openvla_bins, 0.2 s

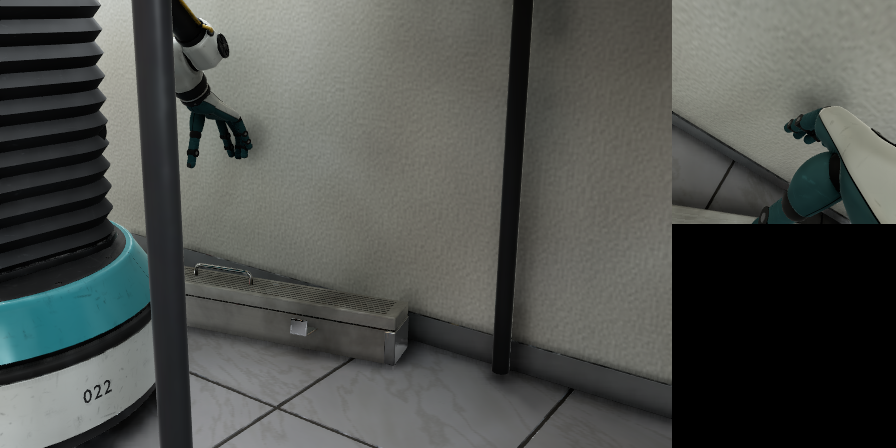R -241 -132 1550, -1 95 30, 58 -23 78, 96, tips 15 -12 123, 21 106 124, 4 106 125, -13 107 122, -28 104 102. Camera 650, 1 -95 -30

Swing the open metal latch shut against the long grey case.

128 128 128 128 128 128 255 128 128 128 128 128 128 128 128 128 128 128 128 128 128 128
